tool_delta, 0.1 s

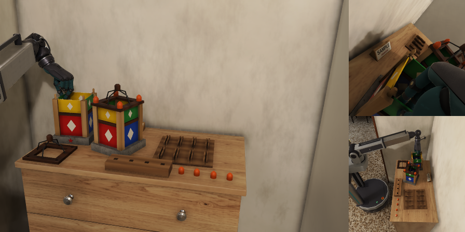R -438 369 1294, -3 100 -1, 99 2 -14, 1, tips 14 39 122, 24 54 121, 6 55 122, -8 29 64, -17 31 56. Base. Camera 1492, 1 33 95, 100 -3 0

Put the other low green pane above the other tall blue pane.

R501499501500500500501t500499500i500501501m500500500r500500499l501500501
